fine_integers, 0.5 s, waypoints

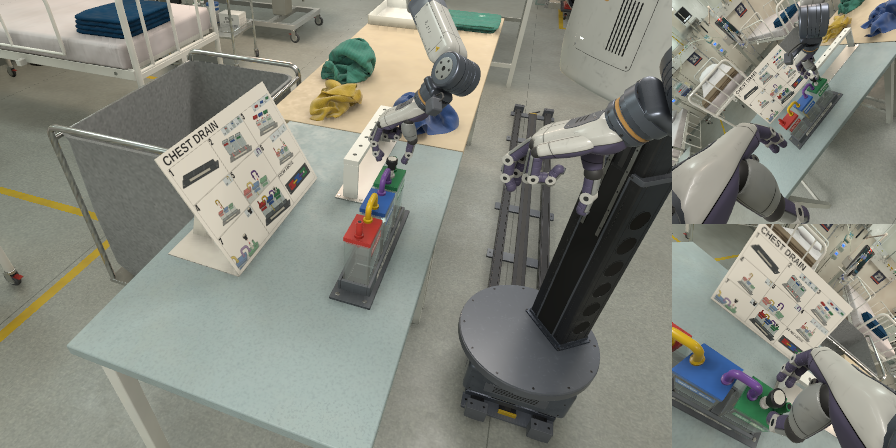R 534 -68 201, 0 0 -100, 80 -60 0, 41, tips 15 19 124, 24 75 125, 6 75 125, -10 40 66, -21 39 59. L 472 326 358, 0 0 -100, -56 83 0, 81, tips 15 2 125, 24 -95 125, 6 -95 126, -10 -40 66, -21 -38 59. Camera 902 741 724, -22 -74 -63, -96 28 0
53382,-6810,20147,28086,14057,43,4050,1502,1915,12431,2413,7457,12533,596,7475,12542,-981,4040,6565,-2138,3913,5914,47190,32612,35835,-9201,30015,-2,8135,1539,165,12489,2366,-9461,12547,615,-9480,12550,-975,-3985,6619,-2133,-3849,5925

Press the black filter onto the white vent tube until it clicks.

55361,-8267,21438,28083,14051,52,4041,1503,1906,12434,2410,7464,12530,591,7542,12539,-997,4029,6526,-2124,3909,5948,47177,32609,35842,-9202,30014,-2,8115,1544,162,12492,2362,-9476,12545,613,-9443,12550,-979,-3978,6621,-2068,-3865,5889
